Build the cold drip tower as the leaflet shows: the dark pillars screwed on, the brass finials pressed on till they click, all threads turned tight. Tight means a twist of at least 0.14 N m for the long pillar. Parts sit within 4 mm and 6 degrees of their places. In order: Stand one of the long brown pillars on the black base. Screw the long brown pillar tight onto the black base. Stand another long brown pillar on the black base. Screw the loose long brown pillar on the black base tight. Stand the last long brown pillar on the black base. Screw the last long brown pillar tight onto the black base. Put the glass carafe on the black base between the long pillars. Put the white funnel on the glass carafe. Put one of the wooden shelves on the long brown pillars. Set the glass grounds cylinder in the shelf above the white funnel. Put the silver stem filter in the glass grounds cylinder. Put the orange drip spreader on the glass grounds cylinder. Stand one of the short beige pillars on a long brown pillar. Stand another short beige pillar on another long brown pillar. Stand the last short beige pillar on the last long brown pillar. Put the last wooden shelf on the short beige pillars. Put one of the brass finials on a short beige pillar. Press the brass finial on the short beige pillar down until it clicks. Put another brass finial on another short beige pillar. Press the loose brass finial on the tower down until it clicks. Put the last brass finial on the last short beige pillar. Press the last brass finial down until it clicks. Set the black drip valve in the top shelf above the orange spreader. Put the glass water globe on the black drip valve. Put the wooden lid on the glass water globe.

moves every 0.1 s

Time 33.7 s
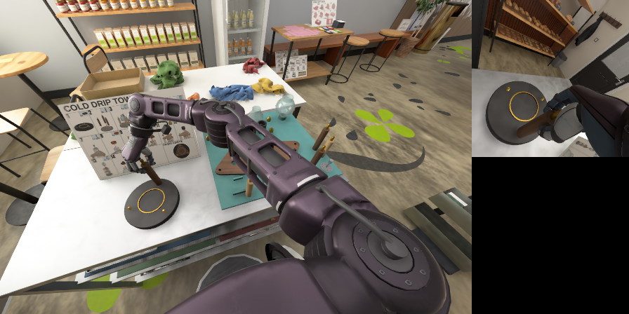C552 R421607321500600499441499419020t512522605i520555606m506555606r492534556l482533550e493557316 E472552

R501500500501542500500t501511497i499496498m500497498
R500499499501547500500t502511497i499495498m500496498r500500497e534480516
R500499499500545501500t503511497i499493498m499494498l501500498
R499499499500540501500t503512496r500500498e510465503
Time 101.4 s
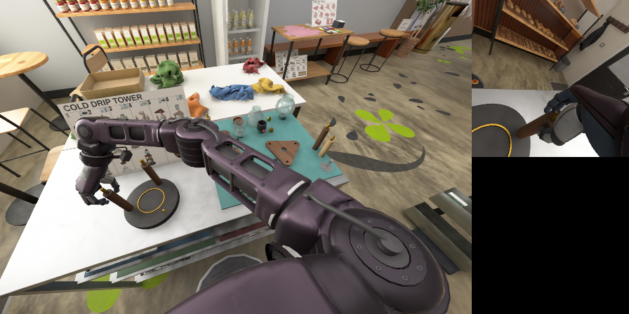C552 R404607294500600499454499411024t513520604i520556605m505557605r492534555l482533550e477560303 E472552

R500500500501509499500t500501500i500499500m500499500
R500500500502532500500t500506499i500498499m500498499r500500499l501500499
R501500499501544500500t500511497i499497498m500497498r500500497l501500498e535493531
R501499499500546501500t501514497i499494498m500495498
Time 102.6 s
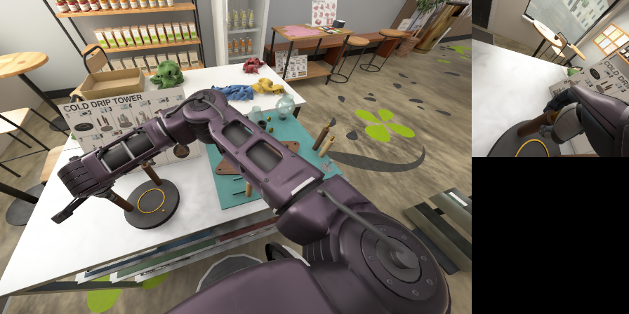C552 R404607295500600500422501562018t512523604i520554605m505555605r492533550l482533545e483548309 E472552

R500499498501524500500t500501500i500499500m500499500r500500501l500500501
R500499498500500500500t500498500i500502500m500502500
R500499498500475499500t500496500i500504500m500504500e517520513
R501499498500459499500t500495500i500505500m500505500e526527519
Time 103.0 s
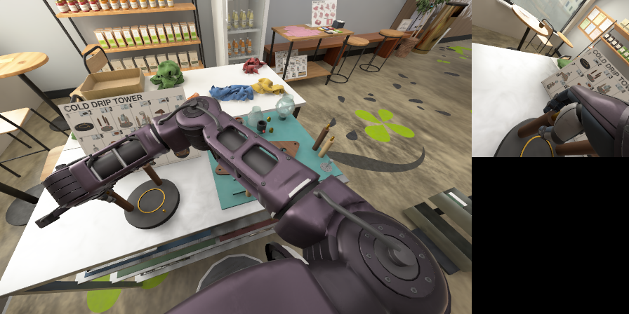C552 R404607294500600500424500565023t512521604i520556605m505557606r492533551l482533546e482553310 E472552

R502501500500454500500t500496500
R501500500500453500500i500503500r500500501
R500500500500453500500r500500502l500500501
R499499500499453500500r500501503l500500502
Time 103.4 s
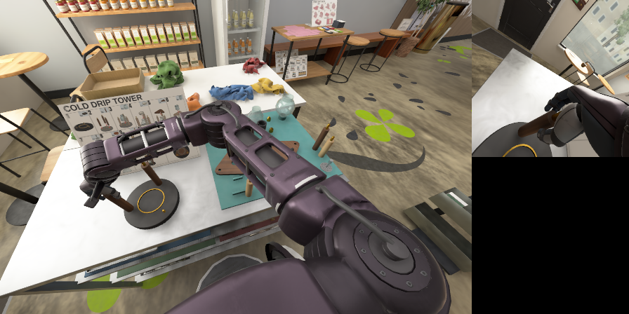C552 R404607294501600501400501501030t512518604i520560605m505561606r492533552l482533546e490556315 E472552

R499499500499454500500t501500500i500501500m500501500l500500503
R500500499499454500500r500500502
R500500499500453500500r500500502
R500500498500455500500t500505500i500495500m500494500l500500502e473499479
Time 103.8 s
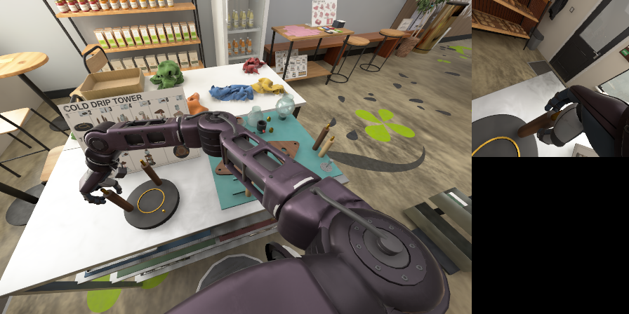C552 R404607295501600500422501437031t512518604i520561605m505561606r492534554l482533549e486562311 E472552

R500499498500462500500
R499498499500471501500i500495500
R500500498500484500500t500501500i500495500m500495499
R500500499501502500500t500504499i499498499m500498499l501500499
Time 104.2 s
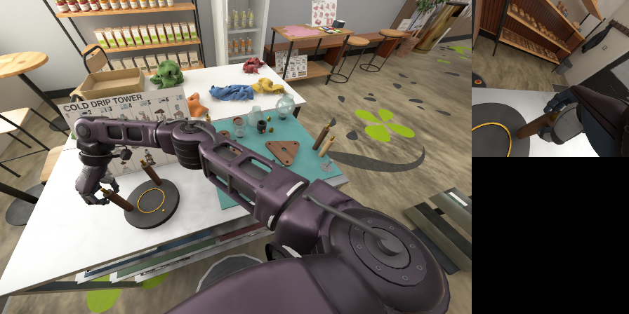C552 R404607294500600499456499410022t513520605i520555605m505555606r492534555l482533550e476560302 E472552

R500500500502525500500t501509498i499497499m500497498r500500498l501500498e523498523
R501500500501541500500t501515496i499496498m500495498
R501500499500546501500i499495499m500495498r500500497l501500498
R500499498500545501500i499493498m500493497l501500498e520477517
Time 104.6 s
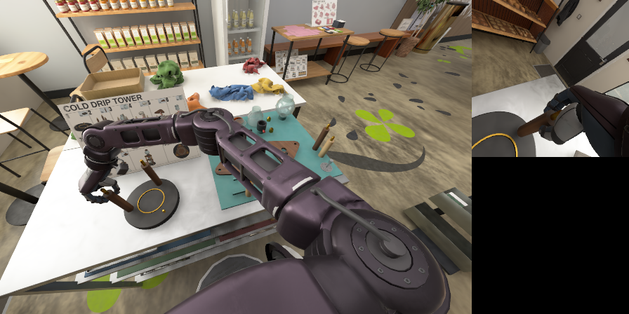C552 R404607295501600501418501443018t512523604i520554605m505554605r492534553l483533548e487558312 E472552

R500499498500543501500t502513497r500500498
R500500497499541501500t503513497r500500498l500500498
R501500497500542501500r500500498l500500498
R500499498500547500500
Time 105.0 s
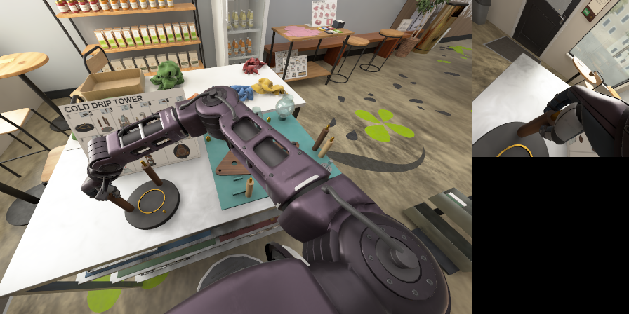C552 R404608294501600500400501503018t511524604i520554605m505555605r492534551l483533546e489547314 E472552

R500499498500552500500m499492497r500500498l500500498
R500499498501554501500
R499499498502548501500
R499499498501529500500t504512497i499492498r499501498l500501499
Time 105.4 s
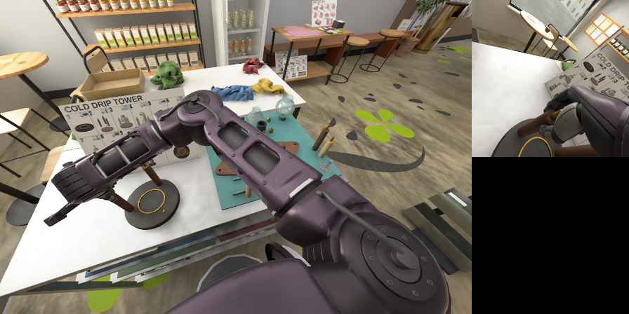C552 R404608295500600500429500570018t512524604i520554605m504554605r492534549l482533544e481548308 E472552

R500499498501511500500
hold
hold
Rt502509498i499495499m500495499r500501499l500501500
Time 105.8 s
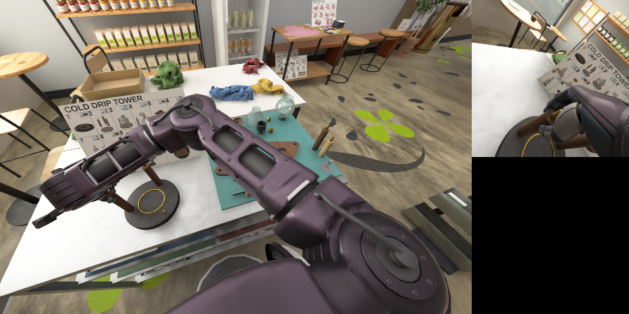C552 R404608295500600500436500577018t513523604i520554605m504554604r491535548l482534544e479549306 E472552

R500499498500498500500t500503500i500498500m500499500r500501500l500501500
R500499498500482499500t500499500i500501500m500501500r500499500l500499500
R500499498500463499500t500496500i500503500m500503500r500499500l500499500
R500500498500454500500t500495500i500505500m500505500e529539520
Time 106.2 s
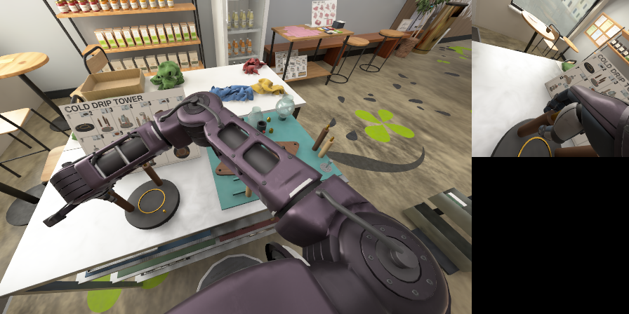C552 R404608294501600500418501557021t513522604i520556605m504557605r492534548l482533543e483548310 E472552

R501500499499452500500i500504500
R501501502499452500500m500502499
R500499500500452501500i500501500r500500501l501500501
R500500500500454501500i500501500m501501500r500501504
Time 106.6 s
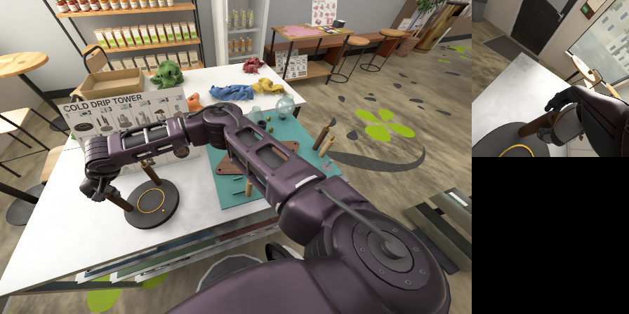C552 R404607294501600500401501489029t512518605i520560605m504560605r492534548l482533543e491558315 E472552

R499499500500455500500i500501500r500500504l501499504
R499500499500454500500i500501500
R500500499500453500500t500505500i500495500m500496500r500499505l500500505e473501480
R500500498499458500500e469488477
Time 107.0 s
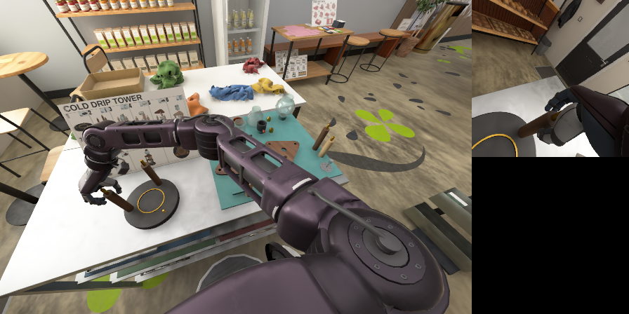C552 R404607294501600500430501428029t512518605i520560605m505560605r492534552l482532548e484561309 E472552

R499498498500467501500t500505500i500495500m500495500
R500498499501480501500t501500500i500495500m500496500l500500501
R500499499501493500500t500502499i500499499m501500500
R500500499501515499500t500507498i500498499m500499499r500500499
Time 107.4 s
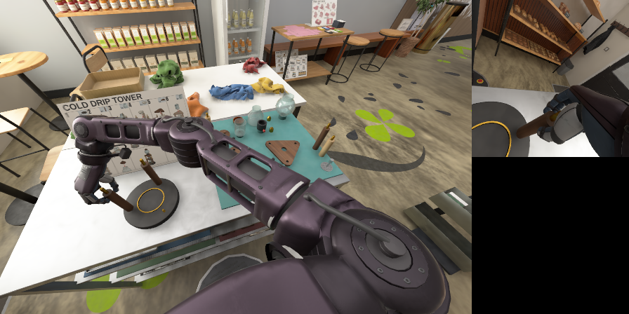C552 R404606294500600500456500410022t513520605i520554605m505555605r492533555l482533550e476558302 E472552

R500500499501536500500t501512497i499496499m500497499r500500498l500500498
R501500500500544501500t501517496i499494499m500495498l501500498
R501499499500544501500t503515496i499493498r500500497
R500499497500543500500t504514496i499491497m500495498l501501498
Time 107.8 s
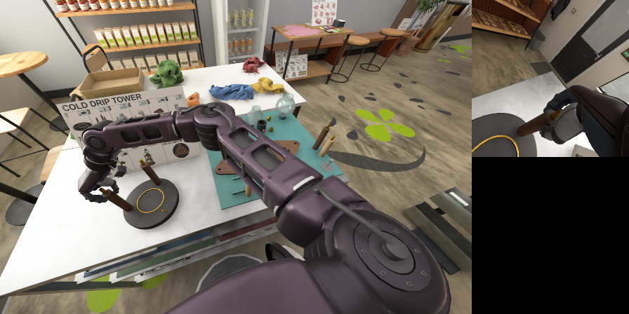C552 R404606295501600501414501449018t511524604i520555605m505555604r492533553l482533548e487554313 E472552

R500499497499541501500m499494498r500500498
R500499497499540501500r500500498l500500498
R500499497500543500500t505514496r500500498l500500498
R500499497501548500500
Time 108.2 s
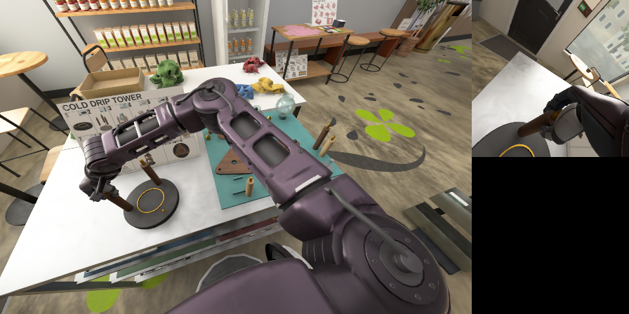C552 R404606294501600500400501509018t511524604i520554605m505555604r492533551l482533546e488543313 E472552

R500499498501553500500r500500498l500500498
R499499498501554501500
R499498498501545501500t503507499i499495499m500496499l500500499
R500498498501525500500t500501500i500499500m500499500r500500501l500500501
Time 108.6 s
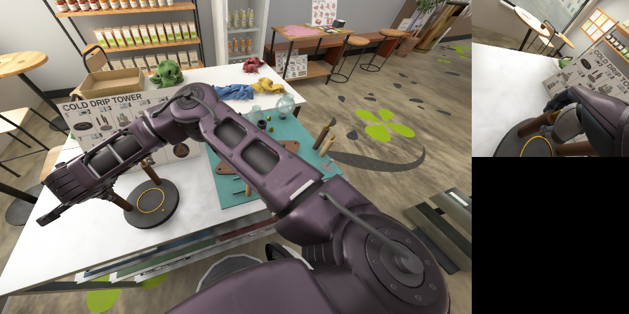C552 R404606295499600499432500574018t511524604i520554605m505555605r492533549l482533544e480544307 E472552

R500499498501500499500t500498500i500502500m500502500
R500499498501474499500t500496500i500504500m500504500
R501499499500458500500t500496500i500504500m500504500
R501500500500453500500
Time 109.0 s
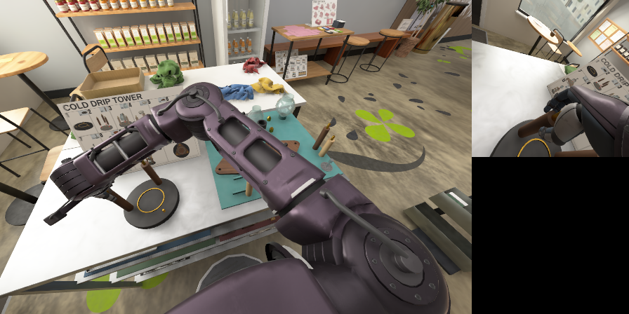C552 R404606294500600500414500552025t511520604i520558605m504559605r492533550l482533545e484544310 E472552

R500500500500453500500t500498500i500503500r500500501l500500501
R499499500500453500500t501498500m500501500r500500502l500500502
R499499500500454500500m501501500l500500503
R500499500500454500500t502499500r500500502e503549500
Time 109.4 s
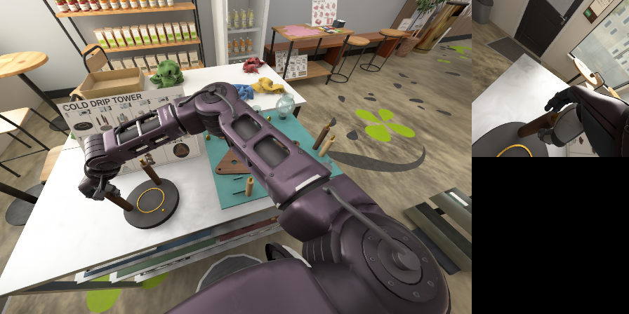C552 R404606294501600501401501485030t511518604i520561605m505560605r492533552l482533547e489548315 E472552

R500500500499454500500r500500502
R501502501499453500500m500501500l500500501e481522484
R500500498500454500500t500504500i500495500m500495500r500501503l501499502e471499479
R500499497500460500500e467493475
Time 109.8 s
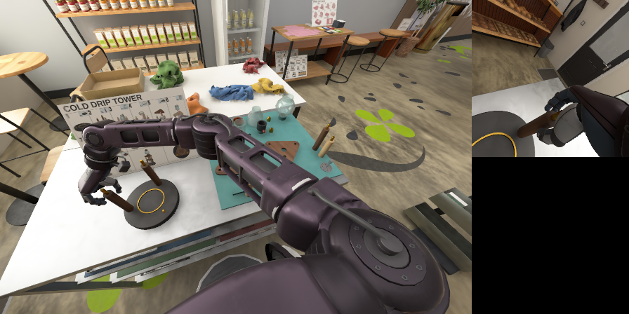C552 R404607294500600500433500426029t513518604i520560605m505560605r492533554l482533549e483560309 E472552

R499499498500470500500i500495500
R500499499500484500500t500501500i500495500m500495500
R500500499501499500500t500503499i499499499m500499499r500500499
R500500500502521500500t501509498i499497499m500497498r500500498l500500498
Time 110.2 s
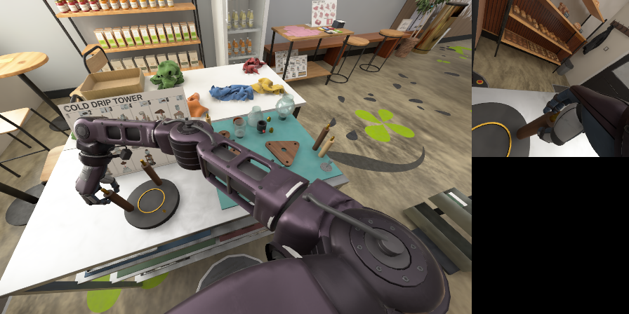C552 R404607294500600500455500411021t513520604i520554605m505554605r492534556l483532550e476559303 E472552

R501500500501539500500t501514497i499496499m500496498
R501499499500545501500t501514497i499495499r500500497e532489528
R500499498500545501500t502513497i499493498m500494498l501500498
R500499498500543501500t503513497i499492498m499492498r500500498
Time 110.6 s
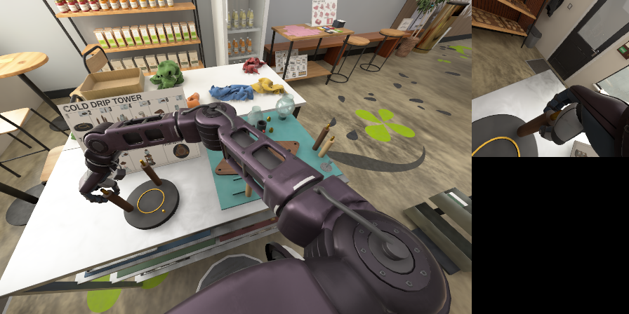C552 R404607295501600501411501454019t512523604i520554605m506554605r492534553l482532548e488555313 E472552

R500499498499541501500r500500498l501500498e506479506
R501500497499541500500r500500498l500500498
R501500498500546500500r500500498l500500498
R500500498501551500500
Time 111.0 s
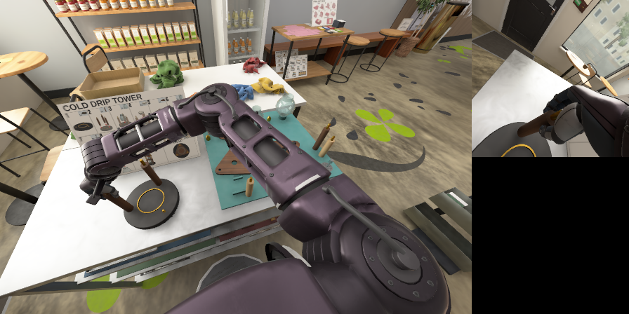C552 R404607294501600499401501516018t511524604i520554605m505554605r492534550l483533546e489547314 E472552

R500499497501554500500r499500498l500501498
R500499498501554500500
R499499498501537500500
R500499498501515500500i498491497r500501499l500501499
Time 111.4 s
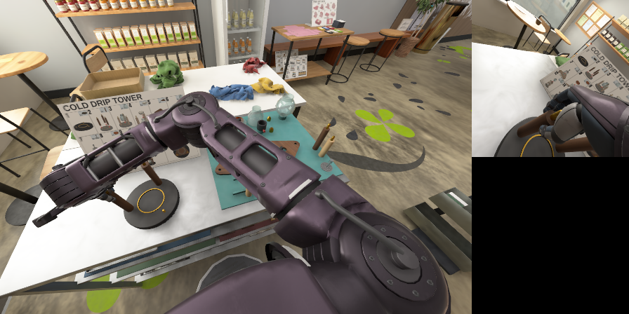C552 R404607295500600500435500576018t511523604i520554605m504554605r491534549l482533544e480548307 E472552

R500499498
hold
Rt504511497i499493498m500494497r500501499
R500499498500501500500t502505499i500497499m500497499
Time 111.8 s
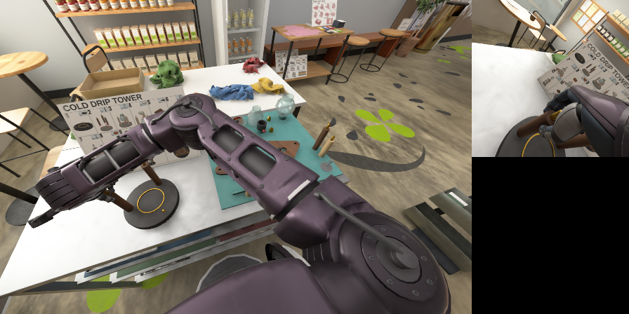C552 R404607295500600500437500578018t512523604i520554605m504554605r492535548l482534543e479548306 E472552

Rt500499500i500501500m500501500r500499500
R500499498500486499500t500497500i500503500m500503500r500499501
R500499498500467499500t500495500i500505500m500505500
R501500499500457500500t500494500i500507500m500506500r500500502l500500502
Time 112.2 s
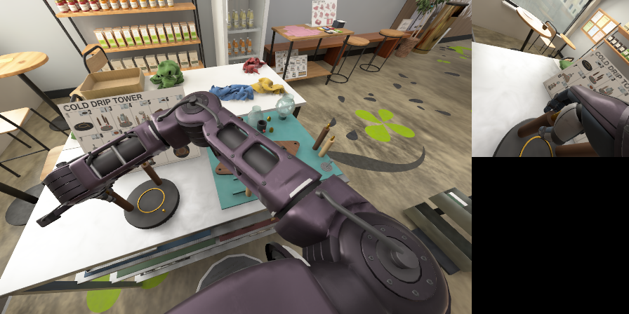C552 R404606294501600500421501562024t512521604i520557605m504558605r492534548l482534543e483548310 E472552

R501500500500455500500t501497500i500505500m501505500r500500505l500499503e527529518
R500500500500455500500i500502500m501502500l501498503
R500501501500455500500r500500503l500499504
R500500500500455500500r500500502
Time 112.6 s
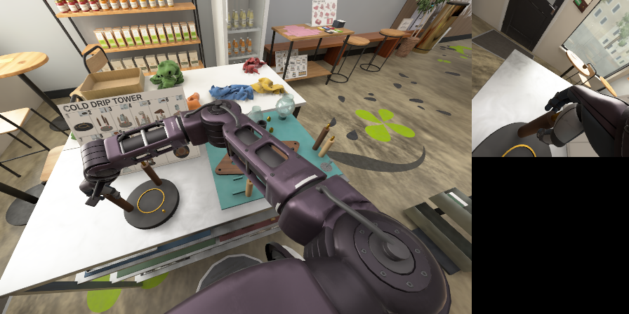C552 R404607294501600501400501498031t512517604i520561605m505562605r492534553l482533547e490556315 E472552

R500499500499455500500r500500502
R499499499499455500500l500500501
R499500499500455500500t500503500i500496500m500496500r500500502l501500502e480509484
R500500498500459501500t500504500i500495500m500495500
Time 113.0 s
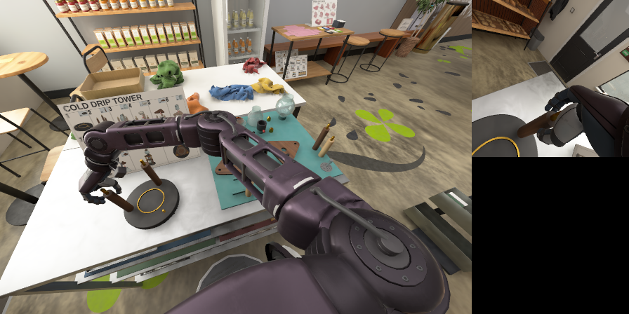C552 R404607295501600500423501437030t513518604i520561605m505561605r492534555l482533549e486560311 E472552

R500499498500466501500t500504500i500495500m500495500e474497480
R500499498500478500500t500504500i500495500m500495500
R500499499t500501500i500499500m500499500
R500500499501513500500t500506499i499498499m500498499r500500498l500500499
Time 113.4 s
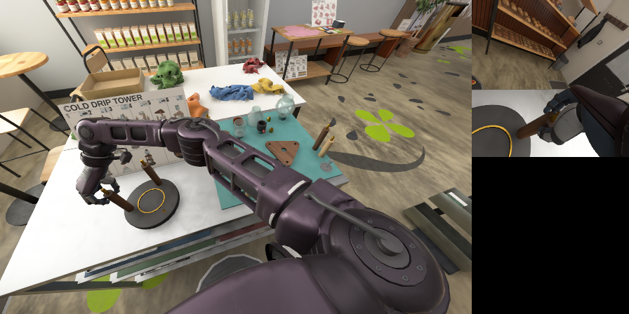C552 R404607294500600499448500414022t513520605i520555605m505555605r492534556l483533550e478560305 E472552

R500500500501535500500t501512497i499496498m500496498l500500498
R501500499501545500500t501511497i499496499m500497498r500500497
R501499498500545501500t502510497i500496499m500496498l501500498
R500499498500544501500t502510497i499495499r500500498l501500498e513474511
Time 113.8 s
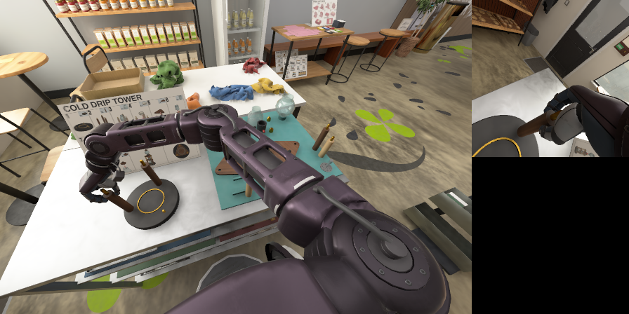C552 R404607295501600501409501458019t512523604i520555605m505555605r492534553l482533548e489556314 E472552

R500499497499542500500t503511497i499494498m499494498r500500498
R500499497500542500500t503513497i499493498m499493498r500500498l500500498
R500499498501545500500r500500498l500500498
R500499498501548501500
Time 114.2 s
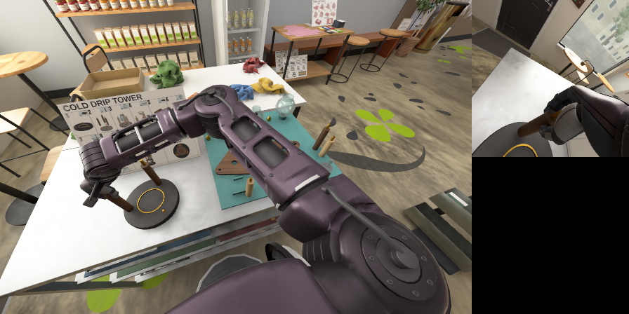C552 R404607294501600500402501520018t511524604i520554605m505555605r492534551l483533546e488547313 E472552

R499499498501549501500t504512497r500500498l500500498
R499499498501544500500t503508498i499495499m500495498l500500499
R500499498501527500500t500502500i500499500m500499500r500500501l500500501
R500499498501504500500t500499500i500502500m500502500l500500501
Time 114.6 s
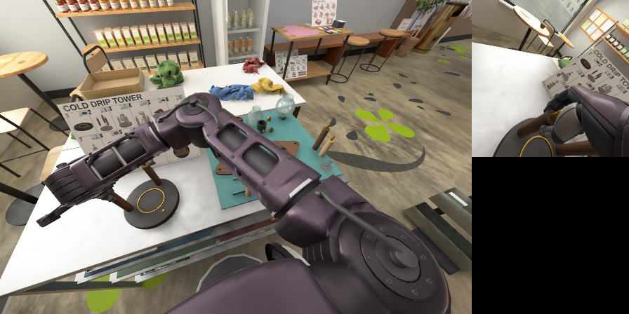C552 R404607295500600500430500571019t511523604i520555605m505555605r492534549l482533545e481549308 E472552

R500499498500475499500t500496500i500503500m500504500e517522512
R500499498500455499500t500496500i500504500m500504500e526531518
R501500501500448500500
R501500501500447500500t500498500m500502500l500500501
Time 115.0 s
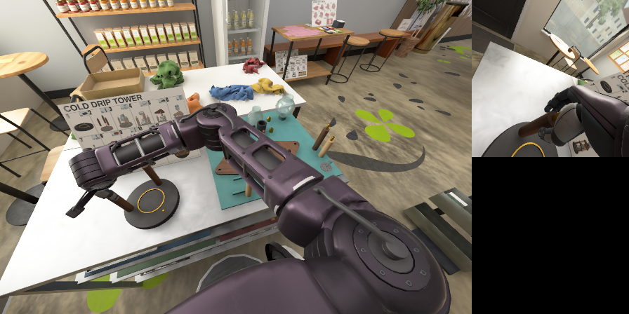C552 R404607294501600500403501525027t511520604i520559605m505559605r492534551l482533546e489557314 E472552

R500499500500451501500t501498500i500502500r500500502l500500502
R499499499500454501500l500500503
R499500500500453500500m501501500l500500503
R500500499500452500500t501501500i500499500m501499500r499500503l500500503
